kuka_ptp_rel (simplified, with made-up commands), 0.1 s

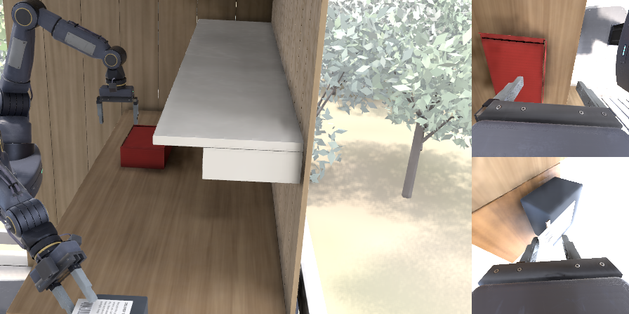R joints 77 50 35 44 -29 21 -126, 427 -890 85, 55 -62 -57, 66 -9 74, 46. L joints -56 32 -45 95 2 65 -84, 445 90 143, 3 0 -100, -99 15 -3, 110. Torso joints 466. Base. Camera 579 -1924 836, 13 92 -38, 99 -12 5

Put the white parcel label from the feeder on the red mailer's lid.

R: PTP_REL {A1 0.10, A2 -0.11, A3 0.11, A4 -0.01, A5 0.05, A6 0.14, A7 -0.09}
